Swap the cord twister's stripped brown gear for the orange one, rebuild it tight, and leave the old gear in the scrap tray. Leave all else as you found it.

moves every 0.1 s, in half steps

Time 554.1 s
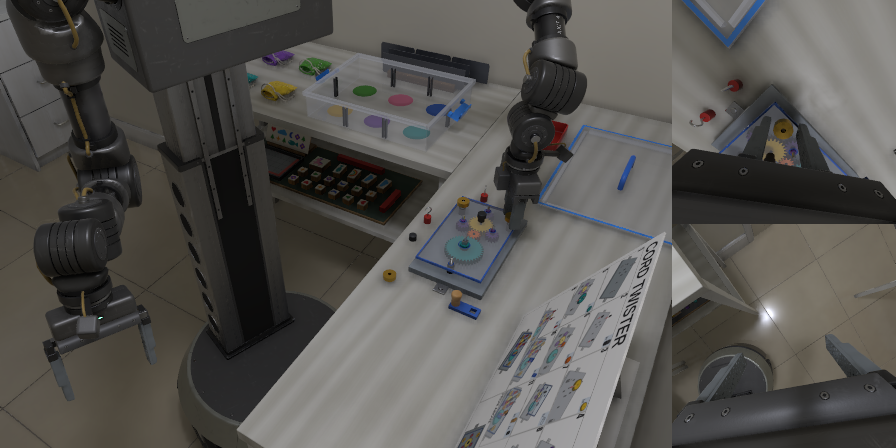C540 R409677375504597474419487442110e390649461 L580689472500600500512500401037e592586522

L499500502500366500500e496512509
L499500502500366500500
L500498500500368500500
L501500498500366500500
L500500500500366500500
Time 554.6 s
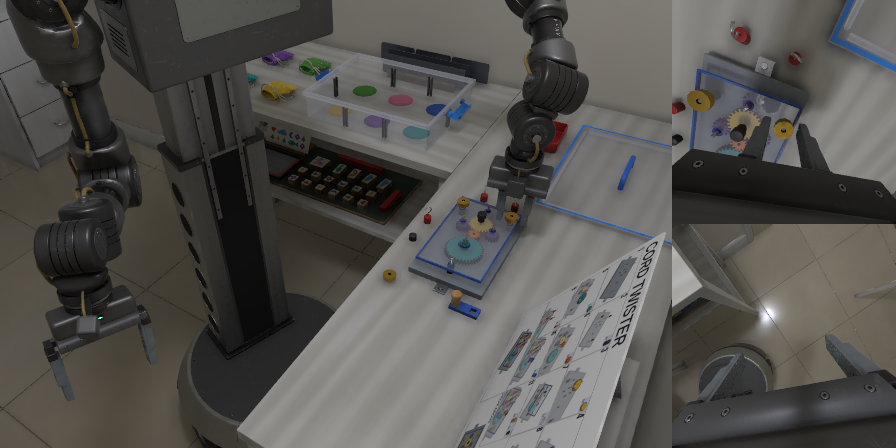C540 R409677375504597474419487442110e390649461 L580689472500600500595500468037e591590524

L498500499500364500500e495514506
L500498500500366500500
L500500500500368500500
L500500500500366500500
L498500499500368500500
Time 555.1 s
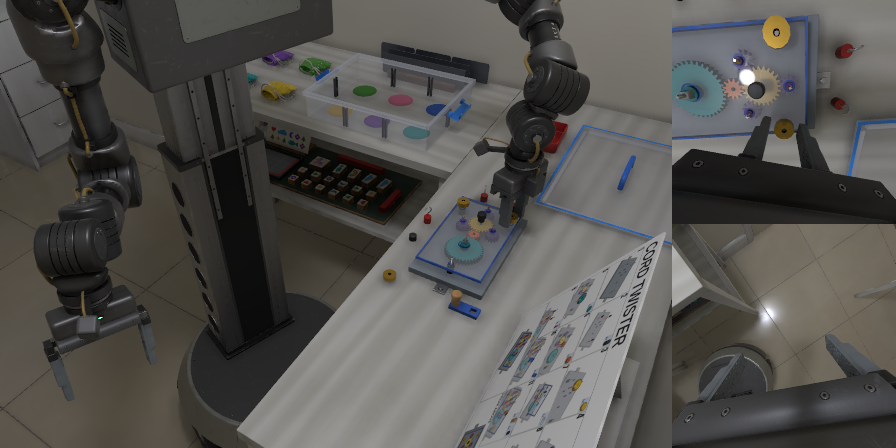C540 R409677375504597474419487442110e390649461 L580689472500600500569500572037e589594526

L500500500500376500463e494512504
L500500500500416500500
hold
hold
L498500499500508500500
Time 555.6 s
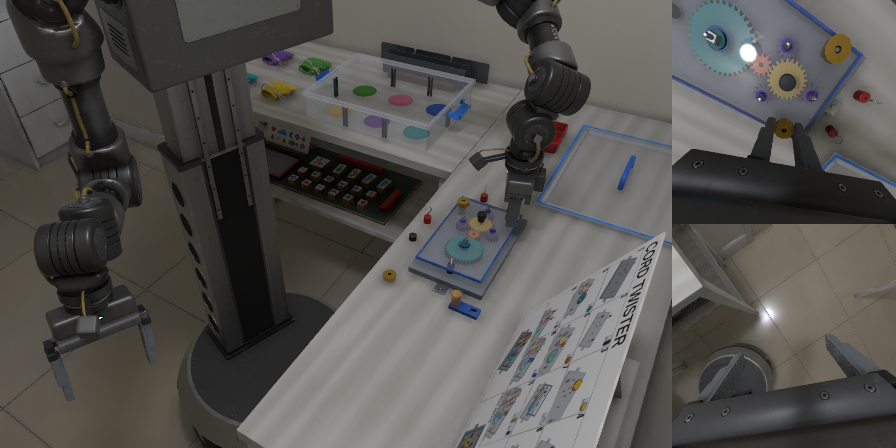C540 R409677375503597474419487442110e390649461 L580689472500600500528500596025e588596527

L498500499500550500500
L498500499500596500500
L498500499500626500500
L498500499500634500500e510480493
L500500500500634500500
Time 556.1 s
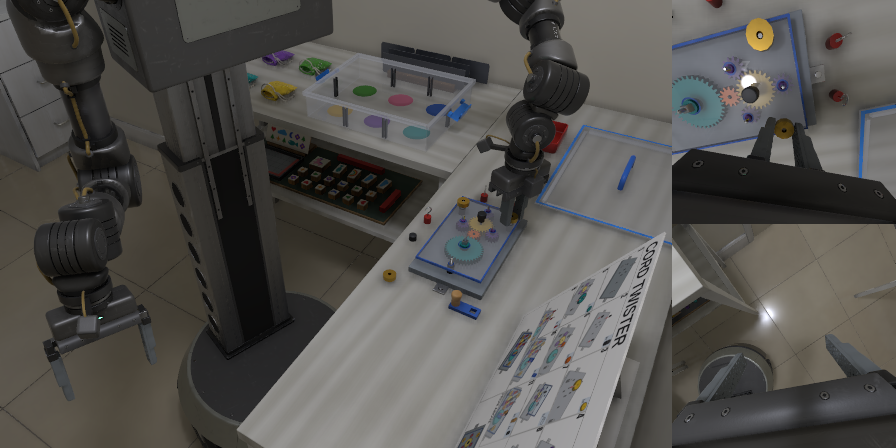C540 R409677376504597474419487442110e390649461 L580689472500600500591500542025e589594526

L500500500500634500500
L500500500500636500500
L500500500500634500500
L500500500500632500500e508480488
L500500500500632500500
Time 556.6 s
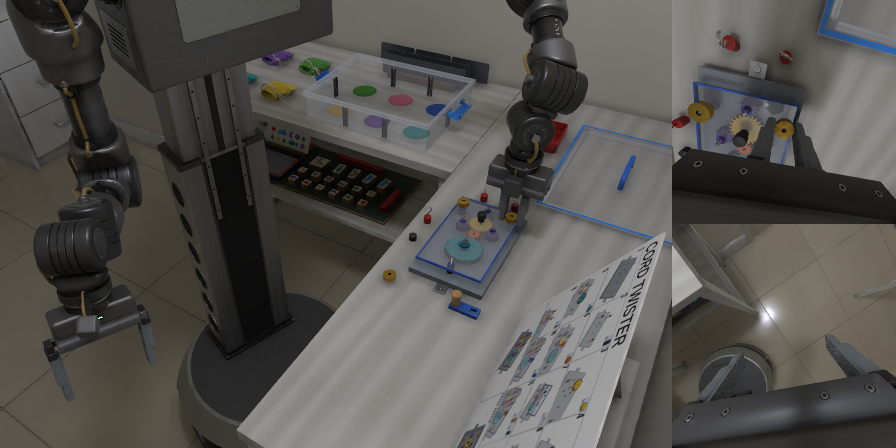C540 R409677375504597474419487442110e390649461 L580689472500600500577500436025e591590524

L500500500500632500500
L500500500500634500500
L500500500500634500500
L500500500500636500500e507480485
L500502500500636500500
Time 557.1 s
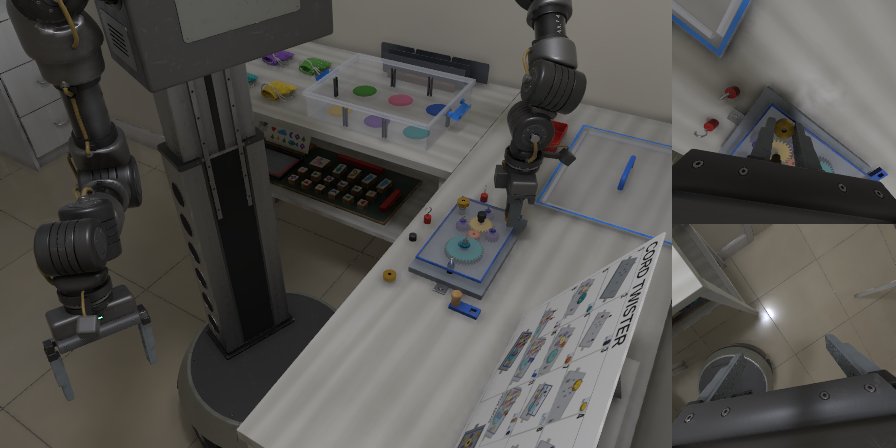C540 R409677376504597474419487442110e390649461 L580689472500600500476500403025e592586522

L501502498500634500500
L501502498500634500500
L501502498500634500500
L501502498500636500500e504480482
L501502498500636500500
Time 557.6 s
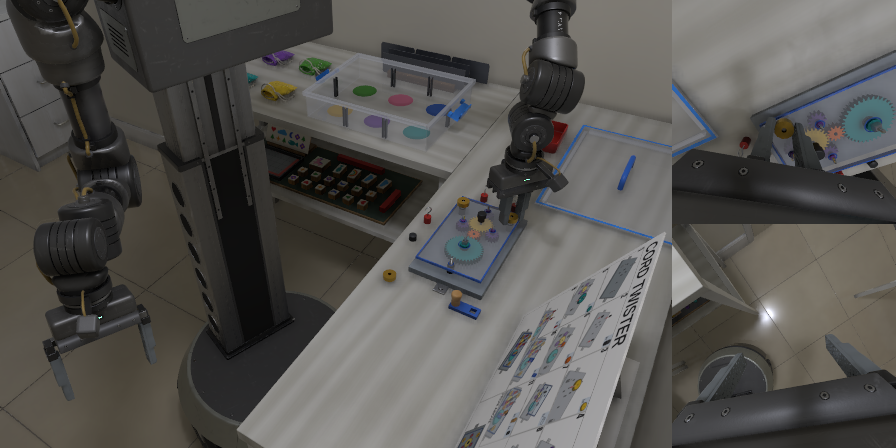C540 R409677376504597474419487442110e390649461 L580689472500600500405500469025e593581518

L501502498500634500500
L501502498500634500500
L501502498500634500500
L499502497500634500500e503478479
L499502497500634500500
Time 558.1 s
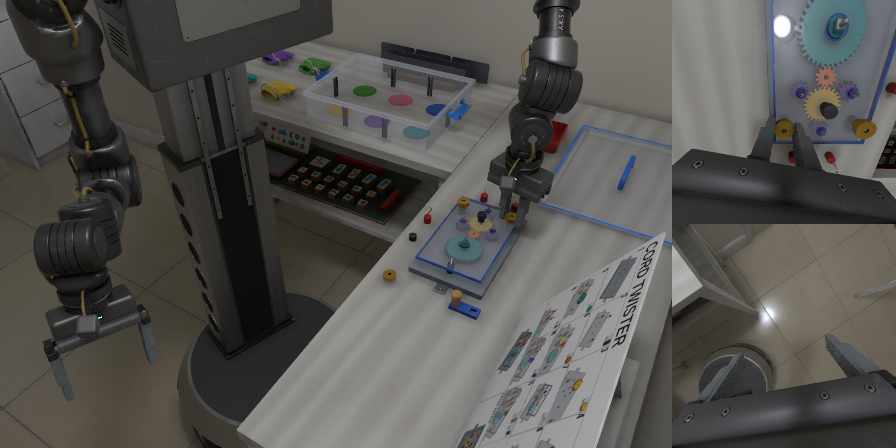C540 R409677376504597474419487442110e390649461 L580689472500600500431500572025e594577514

L498502499500626500500
L498502499500584500500
L498502499500538500500
hold
hold
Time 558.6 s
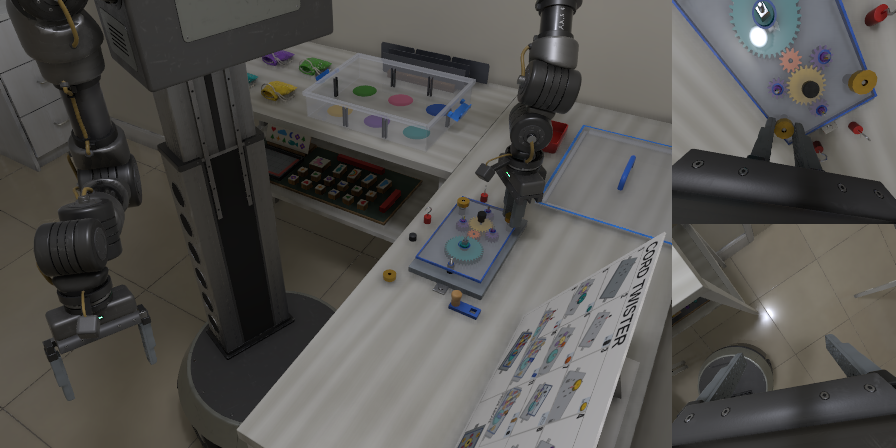C540 R409677375503597474419487442110e390649461 L580689472500600500484500599025e594574512

hold
L500500500500500500500
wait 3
L498500499500448500512
L498502499500398500500
L498502499500368500500
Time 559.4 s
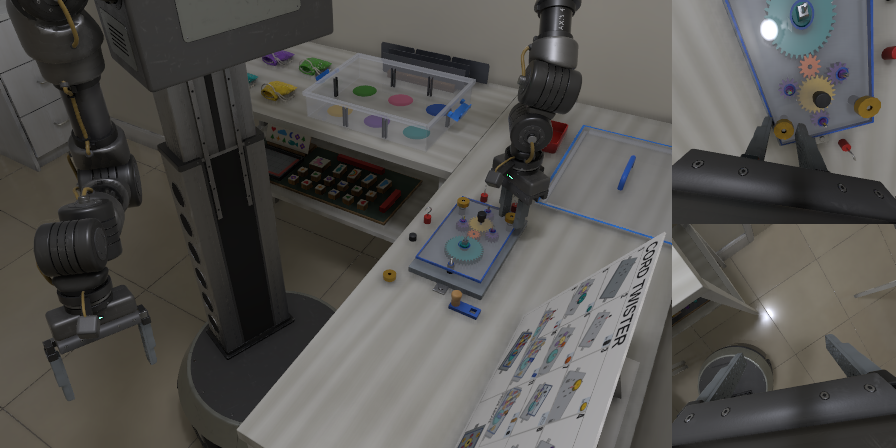C540 R409677375503597474419487442110e390649461 L580689472500600500446500584037e594576513

L500500500500366500500
L500498500500366500500
L500500500500366500500e498514514
L500500500500368500500
L500500500500366500500
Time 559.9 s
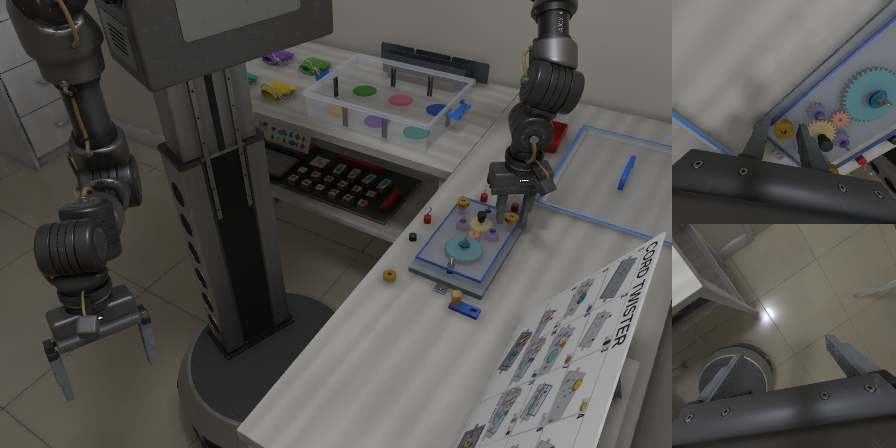C540 R409677375504597474419487442110e390649461 L580689472500600500401500488037e593580517

L500500500500366500500
L500500500501366498500
L500500500501366498500
L500500500500366500500e496514509
L500500500500366500500
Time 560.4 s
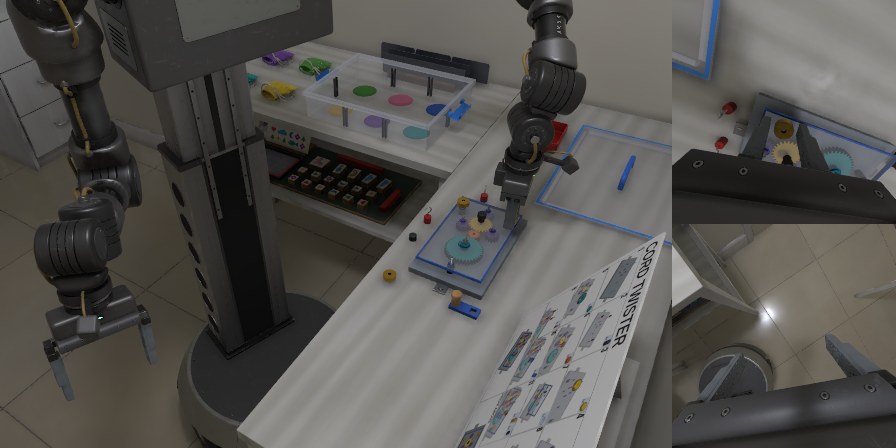C540 R409677375504597474419487442110e390649461 L580689472500600500468500405037e592585521

L500500500500366500500
L500500500500366500500
L500500500500366500500
L499500502500368500500e495514506
L498500499500368500500
